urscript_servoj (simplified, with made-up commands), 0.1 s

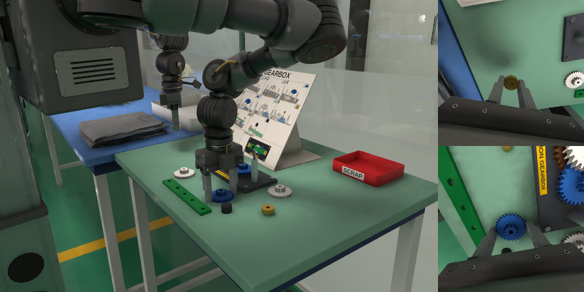R joints 81 13 -123 124 -65 -26 -67, 326 -136 814, 0 0 -100, 100 -9 0, 62. L joints 92 34 -116 121 -67 -11 145, 421 234 893, 0 0 -100, -49 -87 0, 28. Torso joints 787. Base. Camera -143 -775 1220, 56 76 -33, 80 -60 -5
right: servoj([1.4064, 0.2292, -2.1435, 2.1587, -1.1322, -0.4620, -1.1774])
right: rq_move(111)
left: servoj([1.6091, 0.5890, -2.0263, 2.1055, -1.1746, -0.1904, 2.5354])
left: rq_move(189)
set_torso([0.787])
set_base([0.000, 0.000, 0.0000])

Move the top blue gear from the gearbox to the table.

right: rq_move(76)
left: rq_move(255)
set_base([0.000, 0.000, 0.0003])
